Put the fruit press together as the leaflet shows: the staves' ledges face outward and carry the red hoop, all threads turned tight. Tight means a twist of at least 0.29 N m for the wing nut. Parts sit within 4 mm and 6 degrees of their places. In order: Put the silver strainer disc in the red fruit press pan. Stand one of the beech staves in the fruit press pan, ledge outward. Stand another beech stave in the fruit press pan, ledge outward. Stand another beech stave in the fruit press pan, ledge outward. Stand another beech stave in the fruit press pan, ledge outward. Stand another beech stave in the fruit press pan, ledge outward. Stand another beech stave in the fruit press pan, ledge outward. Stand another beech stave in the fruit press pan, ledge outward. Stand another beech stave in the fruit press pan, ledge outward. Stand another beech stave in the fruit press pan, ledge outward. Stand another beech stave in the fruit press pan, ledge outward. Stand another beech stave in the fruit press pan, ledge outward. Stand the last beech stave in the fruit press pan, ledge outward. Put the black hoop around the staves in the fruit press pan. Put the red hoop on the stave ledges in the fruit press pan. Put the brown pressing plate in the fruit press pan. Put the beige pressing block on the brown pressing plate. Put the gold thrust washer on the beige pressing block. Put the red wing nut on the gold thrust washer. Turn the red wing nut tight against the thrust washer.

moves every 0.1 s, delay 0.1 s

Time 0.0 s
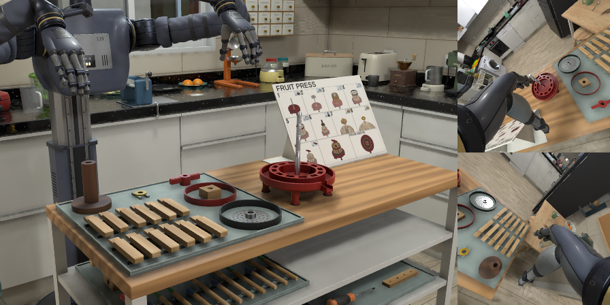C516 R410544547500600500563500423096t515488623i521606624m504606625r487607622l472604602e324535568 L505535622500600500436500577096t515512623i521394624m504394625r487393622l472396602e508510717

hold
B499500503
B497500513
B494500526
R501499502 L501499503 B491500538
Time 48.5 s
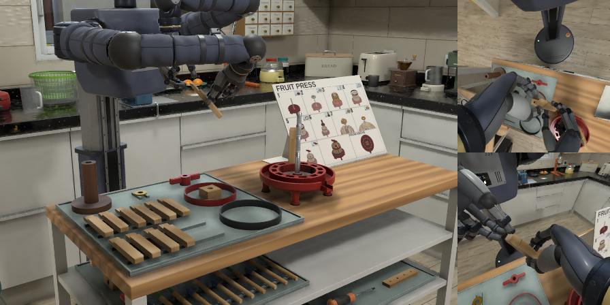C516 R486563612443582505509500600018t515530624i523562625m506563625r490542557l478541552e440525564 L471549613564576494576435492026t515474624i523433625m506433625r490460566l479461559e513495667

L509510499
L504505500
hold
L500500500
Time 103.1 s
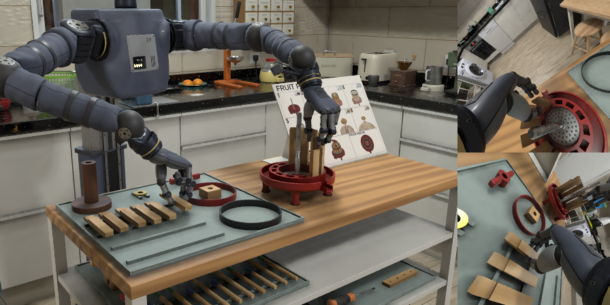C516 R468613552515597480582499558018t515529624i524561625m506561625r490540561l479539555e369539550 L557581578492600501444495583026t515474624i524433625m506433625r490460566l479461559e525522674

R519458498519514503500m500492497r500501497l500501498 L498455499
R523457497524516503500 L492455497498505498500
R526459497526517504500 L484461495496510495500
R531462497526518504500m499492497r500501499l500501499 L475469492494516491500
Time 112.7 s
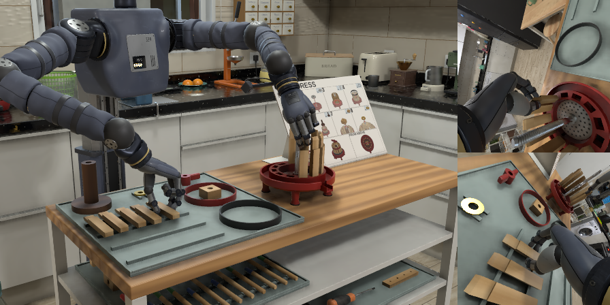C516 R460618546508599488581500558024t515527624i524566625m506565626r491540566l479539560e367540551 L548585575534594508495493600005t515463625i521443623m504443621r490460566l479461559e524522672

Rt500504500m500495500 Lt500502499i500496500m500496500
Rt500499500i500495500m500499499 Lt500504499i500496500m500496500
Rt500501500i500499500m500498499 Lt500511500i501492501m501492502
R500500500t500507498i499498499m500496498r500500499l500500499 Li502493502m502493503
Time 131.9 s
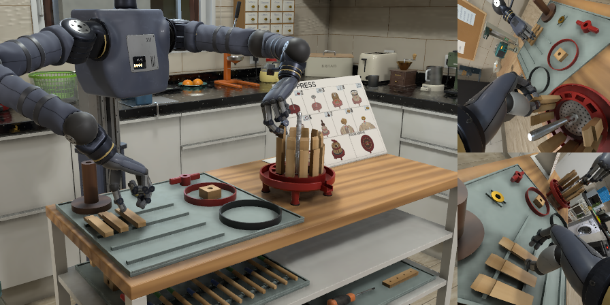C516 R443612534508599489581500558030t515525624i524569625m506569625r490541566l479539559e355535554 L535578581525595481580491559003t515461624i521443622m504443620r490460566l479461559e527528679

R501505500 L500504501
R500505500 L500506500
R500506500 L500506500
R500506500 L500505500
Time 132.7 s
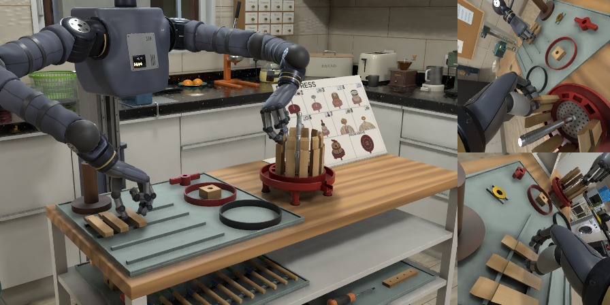C516 R443617535508599489581500558030t515525624i524569625m506569625r490541566l479539559e357536554 L534583581525595481580491559003t515461624i521443622m504443620r490460566l479461559e527530678

R501503501 L500506500
L500505500
L500503500
hold
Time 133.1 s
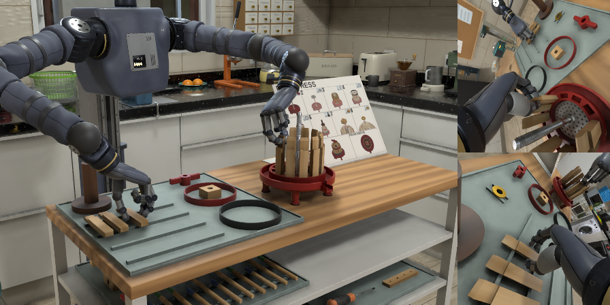C516 R444618535508599489581500558030t515525624i524569625m506569625r490541566l479539559e357537554 L534585582525595481580491559003t515461624i521443622m504444620r490460566l479461559e527531678

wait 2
Rt500505500i500496500m500495500 Lt499497499i500503499m500502499
Lt501500500i500500501m500501500
Rt500505500m500495500 Lt500501500i500498500m500498500
Rt500505500i500496500m500495500 Lt500502499i500497500m500497500
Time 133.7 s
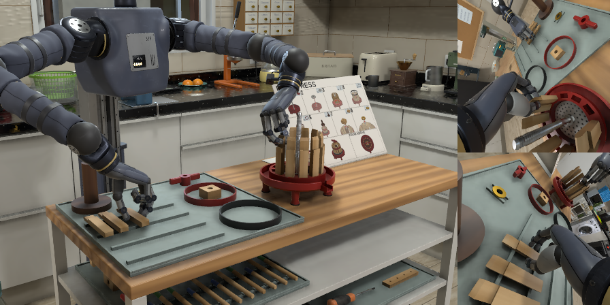C516 R444618535508599489581500558024t515528624i524566625m506566625r490541566l479539559e357537554 L534585582525595481580491559005t515463625i522443623m504444620r490460566l479461559e527531678

Rt500499500i500496500m500499500 Lt500503500i500496500m500496501
Rt500499500 Lt500509500i500493501m500493502
Rt500504499i500501500m500498499 Lt500509500i501492502m501492504
Rt501511497i500499499m500495498r500500498l500500499 Li502495502m502494504
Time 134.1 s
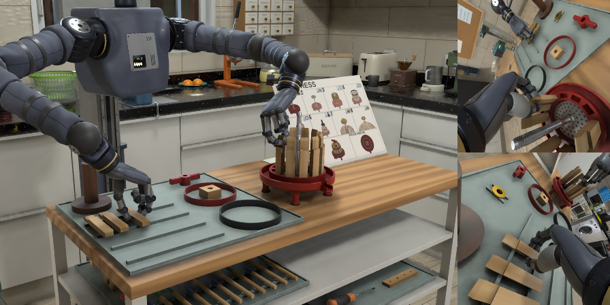C516 R444618535508599489581500558021t515528625i524563625m506564626r490541566l479539559e357537554 L534585582525595481580491559013t515467624i522438623m504439621r490460566l479461559e527532678

Rt501516496i499496499m500493498r500500497l500500497 Lm502498503
Rt501515496i499493498m499492497 Lm501500501
R500497501m499491497r500500497 L500498500m501500500
R500493501r500500497l501501498 L500494500
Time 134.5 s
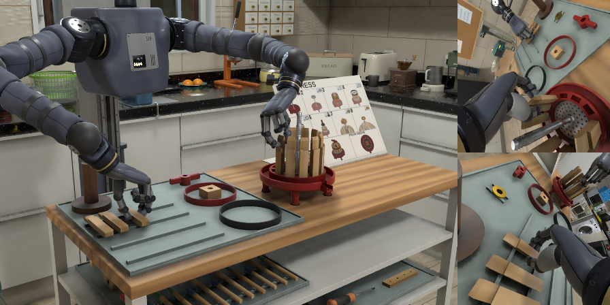C516 R444618535508599489581500558018t515531624i524564625m507564626r490540564l479539557e357537554 L534585581525595481580491559025t515473624i523433625m506433625r490460566l479461559e527532678

R502484500501501500500l501501498 L500487501i500499500
R504474500503503500500m500492497r500500497l501501498 L500478501
R508466499509507500500l500500498 L500469501e502482501
R514463499516513500500r500501497l500500498 L500461500e501477500
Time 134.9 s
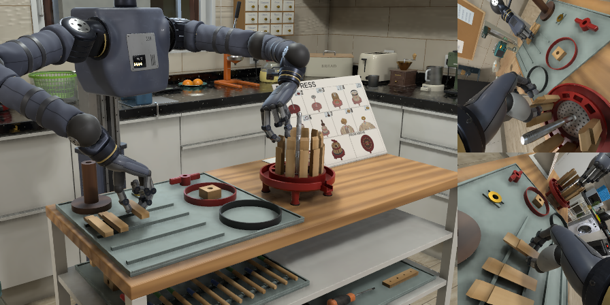C516 R445611535508599491583499556018t515531624i524563625m506563626r490540561l479540555e356535554 L535580581525595481580491559026t515473624i524433625m506433625r490460566l479461559e527529679

R520461498521517500500e508495496 L498458498500500501500e498477498
R523460498523519500500r500501497l500501498 L494459494499499502500e497480495
R526462497524520500500 L488465488497497503500e496485495
R528467498525521500500 L481473480494494504500e495490494
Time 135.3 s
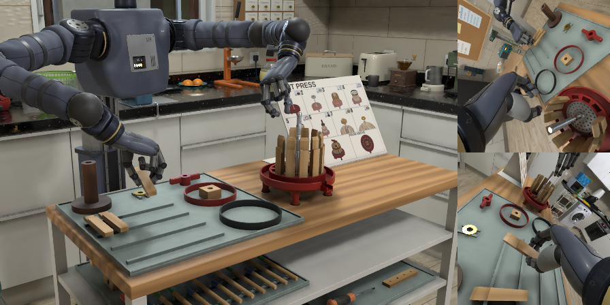C516 R452594535509598517593486533018t515531624i524563625m507563626r490541558l479541553e359533552 L533563580524595481580492560026t515473624i524432625m506433625r490460566l479461559e527520678

R532472500525521500500r500501499l500501499 L474479474492493506500e495496492
R536475500525520500500e518504495 L471482470491492507500e495499491
R539478500524521500500 L471483469490491507500e494498491
R539480501524521501500 L471485470490492507500e493500490
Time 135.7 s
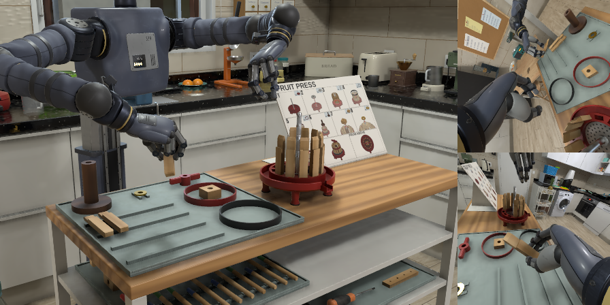C516 R467580536519585548598480496018t515531624i524563625m507563626r490542556l478542551e366534550 L523552569518594472574506568026t515473624i524432625m506433625r490460566l479461559e525516674

R539478500524521500500 L470482470490492507500e492498489
R538479502525521500500 L470483470490492508500e490497486
R535480502523519500500 L472485472491492507500e490498487
R530484502520517500500 L475491475492493506500e491500489
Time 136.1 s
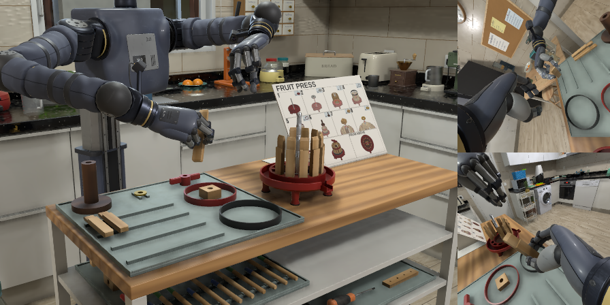C516 R487569537540560569589491456017t515531624i524563625m507563626r490542556l478542551e375536548 L508544554511591460561526575026t515473624i524432625m506433625r490460566l479461559e520516667

R522487501514513500500 L480499480494495504500
R512494501508507500500 L487510486497497502500
R505498501 L493515491498499501500
L495518494
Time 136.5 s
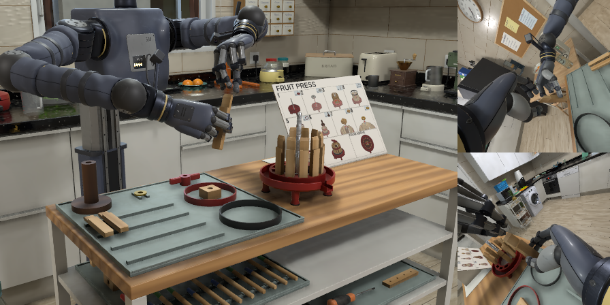C516 R495564537551547572582500442017t515531624i524563625m507563626r490542556l478542551e378535548 L500544546509589455555533577026t515473624i524432625m506433625r490460566l479461559e517516664

L497515496
L499509498
L499504499
L499502500
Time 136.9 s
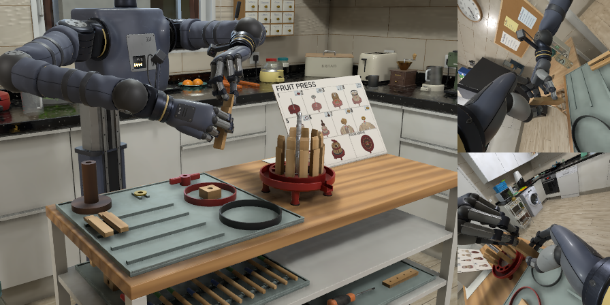C516 R495564537551547572582500442017t515531624i524563625m507563626r490542556l478542551e378535548 L499550544509588454555534576026t515473624i524432625m506433625r490460566l479461559e516520662

hold
hold
hold
Lt500495501i498503501m498503501
Li498506499m498506498
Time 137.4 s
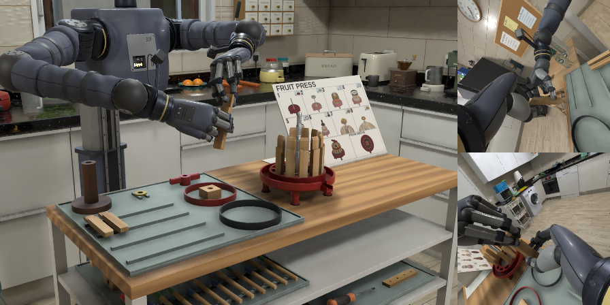C516 R495564537551547572582500442017t515531624i524563625m507563626r490542556l478542551e378535548 L499551544509588454555534576026t515473624i524432625m506433625r490460566l479461559e516521662

Lt500494500i499506498
Lt501492499i500506498m499506497
Lt501491499i500506498m500506497
Lt501492499m500506497
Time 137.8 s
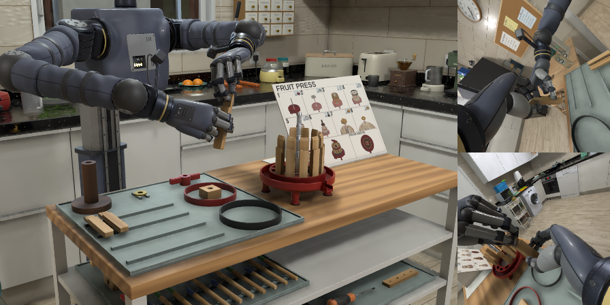C516 R495564537551547572582500442017t515531624i524563625m507563626r490542556l478542551e378535548 L499551544509588454555534576011t515465624i522440624m504440622r490460566l479461559e516521662

Lt501493499i499505498m500505498
Lt501490497i499505498m500505497
Rt499513496r499501500 Lt501488497i499505498m500505497
Lm500506497
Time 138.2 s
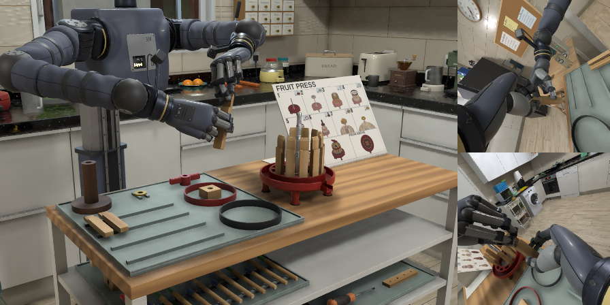C516 R495564537551547572582500442017t515531624i524563625m507563626r490542556l478542551e378535548 L499551544509588454555534576004t516462624i521443622m504443621r490460566l479461559e516521662

Lt500488496
Lt500487496
R500499501t500510497i499495498m500494497 L500499500t499487495
R500498501t500503499i500498499m500498499 L500498500
Rt500499500i500501500m500501500 L500497500
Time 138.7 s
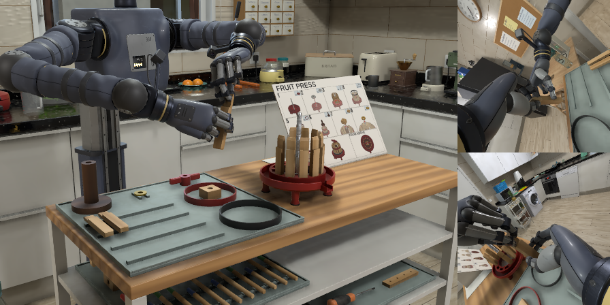C516 R495564537551547572582500442018t515531624i523563625m507563625r489543556l478542551e378535548 L499551544509588454555534576004t515461625i521443623m503443621r490460566l479461559e515521662

R500498501t500498500i500502500m500502500
R500497500t500497500i500503500m500503500 L500498500
R499497499t500496500i500504500m500504500
R497498496t500496500i500505500m500504500r500498503l501498502 L500499501
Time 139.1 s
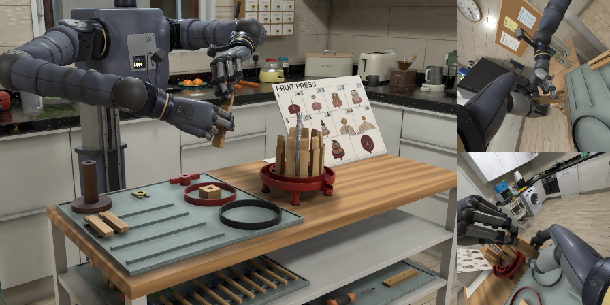C516 R495563537551547572582500442022t515528624i524565625m507565625r489543556l478542551e378535548 L499550544509588454555534576003t515461624i521443623m503443621r490460566l479461559e515520662

R493495489i500502500r501497504l500499503 L501499502
R488492482498499500500r500498507l501498506 L502499505501502499500
R483490473493495499500r500499505l500499503 L507497514502507496500
R479490467487491499500r500500504 L513495524503512494500
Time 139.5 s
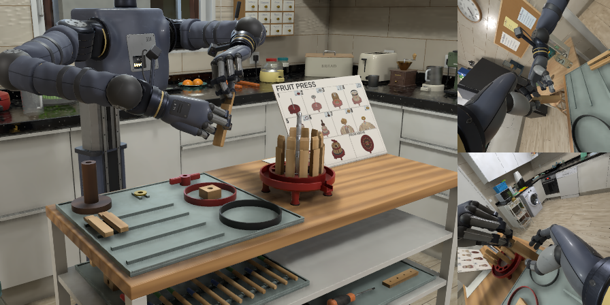C516 R492561533550548572582500443030t515525624i524569625m507569625r490540560l478540554e377535548 L499550545509588454556533576003t515461624i521442623m503444621r490460566l479461559e516520663

R474492467481486500500l500500502 L519493532505517493500
R468494473476482500500r500500502 L522493538506521492500e511497515
R459495483474481500500i500501501r500500502 L523493541506522491500e511492516
R451497492474481500500l500500502 L522493542506522490500
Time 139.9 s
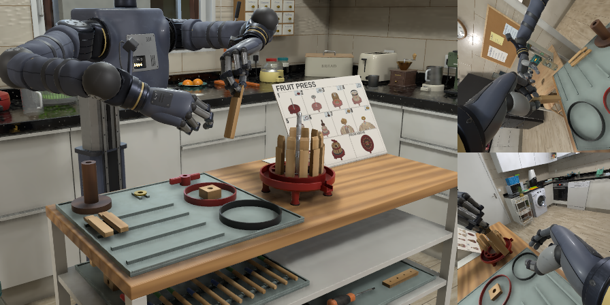C516 R480559519537566565591486462030t515525624i524569625m507569625r490540564l478540557e380533547 L507547558508590458576522562003t515461624i521442623m503444621r490460566l479461559e521520669

R450503499474481500500 L521495542507522490500
R453511504474481500500l501500501e469492505 L521499541507522490500
R461523509474481500500l501499501e468494507 L522501540507522491500
R468533513474481500500 L523504538507520491500
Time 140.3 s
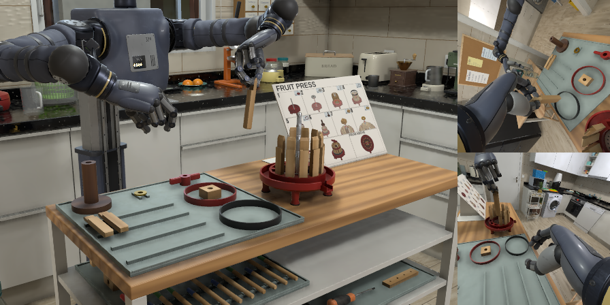C516 R458561517522588542597478497030t515525624i524570626m507569625r490540566l478540559e368529549 L516546576509592463594505535003t515461624i521442623m503444621r490460566l479461559e525518674

R471541516475480500500 L519511530505516493500
R470542517475480500500 L514520522504511495500
R470543517474481500500 L509530512503506497500e503509505
R471543516475482500500e472492514 L506536504
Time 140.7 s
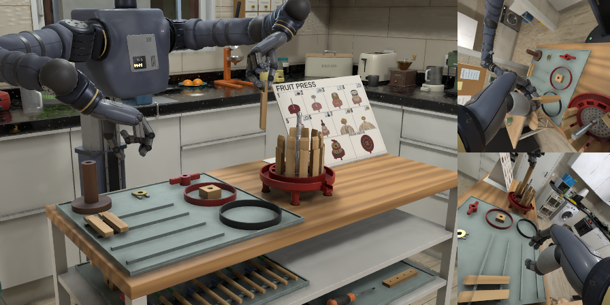C516 R445578522514599510593484533030t515525624i524570626m507569625r490540566l479539560e354529554 L524550589510594467599493511003t515461624i521442623m503444621r490460566l479461559e527518678

R476541514480485500500 L505538501
R482538510485488500500 L506537501
R490535506491493500500 L508534501
R497530502 L511527500
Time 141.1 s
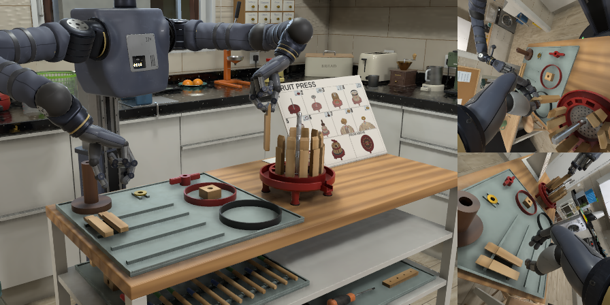C516 R434596527515597482582498557030t515525624i524570626m507569625r490540566l479539560e345526558 L527567590511594468599492509003t515461624i521442623m503444621r490460566l479461559e528525680

R500525501 L510519501
R499520500500500500500 L508513501
R499511500 L505506501
R500504501 L502502501
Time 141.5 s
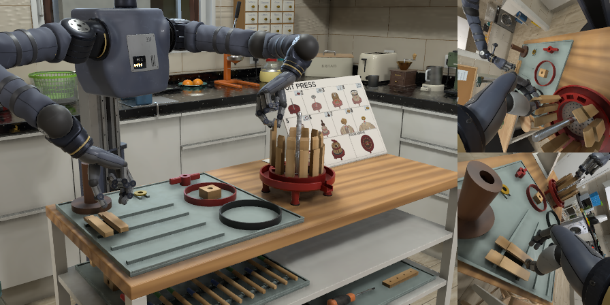C516 R433608527515597479581500558030t515525624i524570626m507569625r490540566l479539560e347528558 L531576590511594468599492509003t515461624i521442623m503444621r490460566l479461559e527530679

hold
R500500500
L500500500
hold
L500500500
R500501501 L500501500501501500500
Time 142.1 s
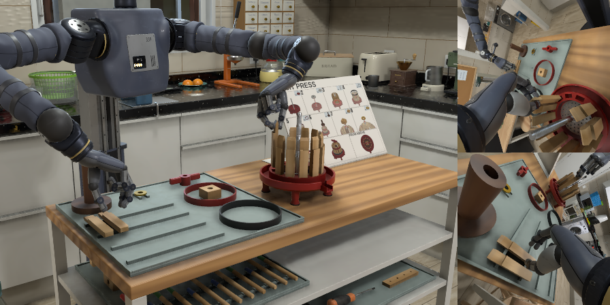C516 R433609527515597479581500558030t515525624i524570626m507569625r490540566l479539560e347529557 L532576591511594468599492509003t515461624i521442623m503444621r490460566l479461559e527530679

R501502501 L500502499501502500500
R501504501 L500502497501503499500
R501505500 L500503497502503499500
R500506501 L500503498
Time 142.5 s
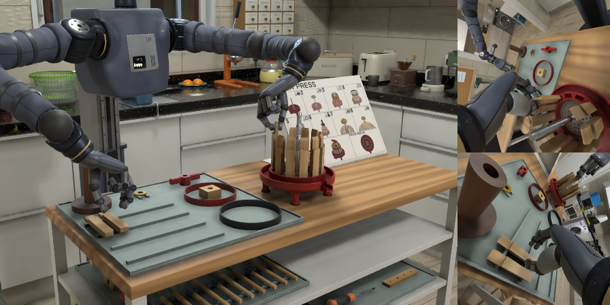C516 R433610528515597479581500558030t515525624i524570626m507569625r490540566l479539560e347529557 L532577590510594469599491506003t515461624i521442623m503444621r490460566l479461559e526530676

R500506501 L501504500
R501505501 L500504501
R502504501 L500505501
R501505501 L500505500
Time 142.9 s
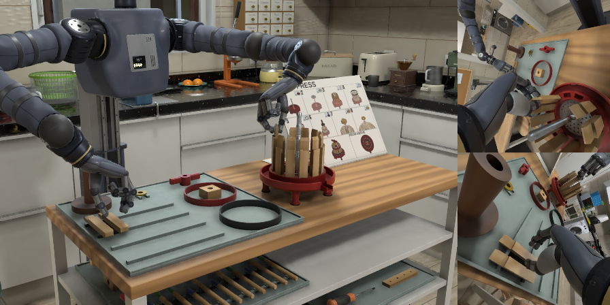C516 R434612528515597479581500558030t515525624i524570626m507569625r490540566l479539560e348530557 L532579590510595470599491505003t515461624i521442623m503444621r490460566l479461559e525530674

R500506501 L500505500
R500506500 L500505500
R500505500 L500505500
R500505501 L500505500
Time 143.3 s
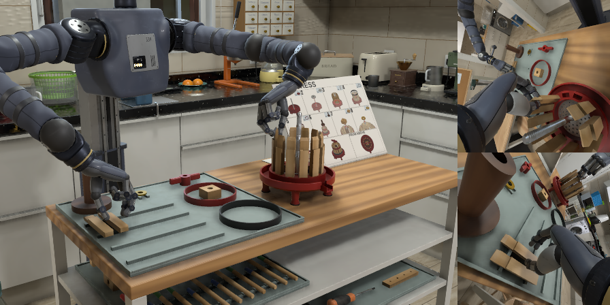C516 R434615528515597479581500558030t515525624i524570626m507569625r490540566l479539560e349531556 L532582590511595470599490505003t515461624i521442623m503444621r490460566l479461559e524532674

R501505501 L500506500
R502504501 L500506501
R502504502 L500505501
L500504500
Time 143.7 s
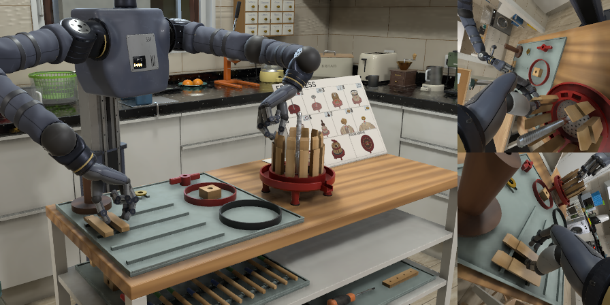C516 R434617528515597479581500558030t515524624i524570626m507569625r490540566l479539560e350532556 L532584589510595470599491505003t515461624i521442623m503444621r490460566l479461559e524533674

R501501501 L500504500
hold
hold
hold
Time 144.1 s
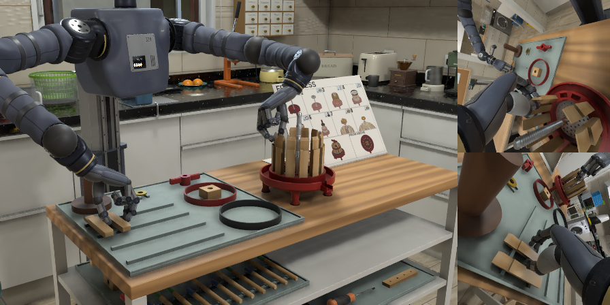C516 R435618529515597479581500558030t515524624i524570626m507569625r490540566l479539560e350532556 L532585590511595469599491505003t515461624i521443622m503444620r490460566l479461559e524534674

Rt500504500i500494500m500495500 Lt499496499i500504499m500504498
Rt500505500i500493500 Lt500499500i500501500m500501500
Ri500493500m500494500 Lt500501500i500499500m500499500
Rt500504500i500493500m500494500 Lt500501499i500497500m500497500
Rt500499500m500494500 Lt500502499i500496500m500496500
